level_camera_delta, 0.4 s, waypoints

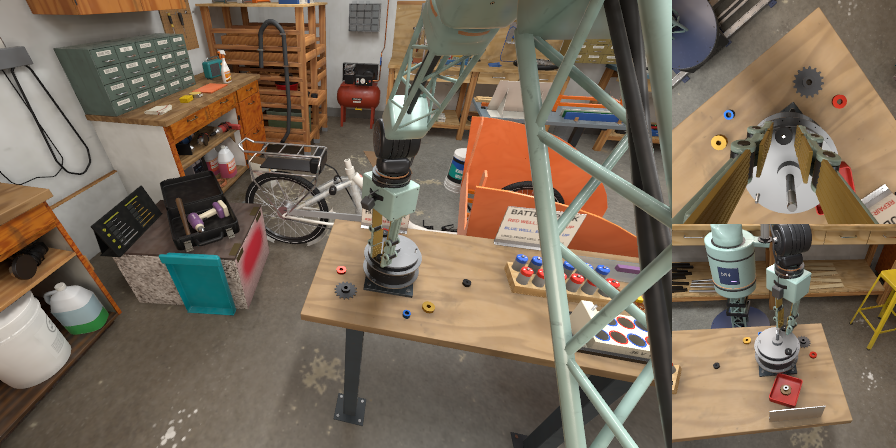R 129 586 634, 0 100 0, -52 0 85, 35. Base. Camera 732, 0 60 80, 100 0 0

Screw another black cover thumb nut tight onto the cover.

R500500500500501500465 B500500500
